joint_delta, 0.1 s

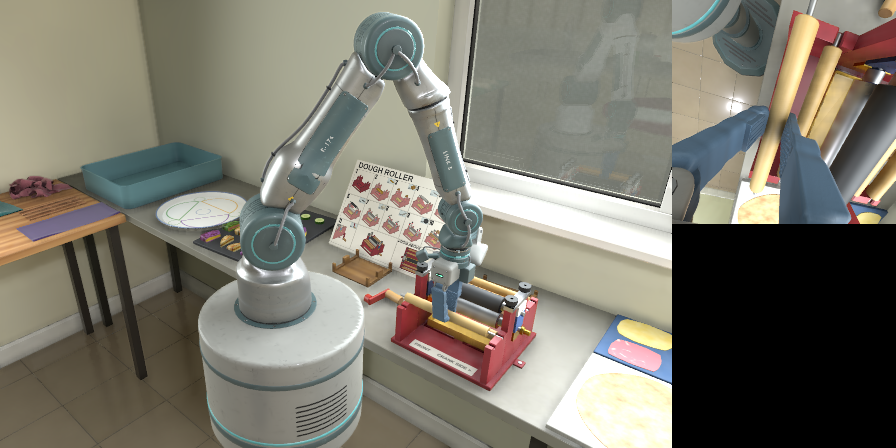R joints 112 27 132 1 21 49, -113 -364 137, 1 1 -100, 30 -95 0, 20. Torso joints 253. Base. Camera -828 380 838, 77 -48 -43, -53 -85 0

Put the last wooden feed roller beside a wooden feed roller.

R500513502501484498490 B500500500
